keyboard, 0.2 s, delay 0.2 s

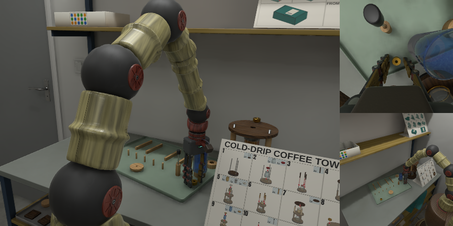R 108 549 944, -1 100 1, 87 0 49, 44. Base. Camera 1397, 1 28 96, 100 -2 0

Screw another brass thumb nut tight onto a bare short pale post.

> x26
